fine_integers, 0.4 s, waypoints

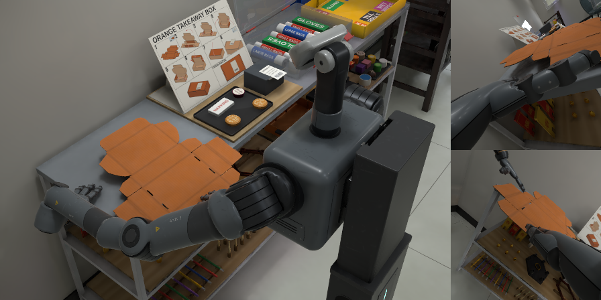R 341 -4 761, 14 0 -99, 99 4 14, 29, tips 58 103 74, 33 143 97, 6 153 101, -22 144 97. L 684 254 768, 9 -24 -97, -48 84 -25, 96, tips 124 -4 34, 34 -144 95, 6 -153 100, -22 -144 97. Base. Camera -379 865 2002, 49 -59 -65, -78 -62 -2
34055,-386,76073,21065,21893,1449,2854,5835,10308,7359,3333,14284,9654,560,15340,10084,-2187,14419,9709,68434,25381,76772,-7861,29828,-3942,9600,12424,-407,3386,3353,-14440,9484,560,-15307,10043,-2188,-14419,9671,0,0,0

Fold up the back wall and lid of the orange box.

34059,-391,76051,21079,21907,1426,2798,5823,10314,7357,3369,14289,9645,560,15258,10181,-2158,14364,9726,68609,21649,76229,-7658,29352,-4527,9600,12423,-391,3365,3389,-14445,9482,560,-15270,10122,-2154,-14420,9674,1,0,0
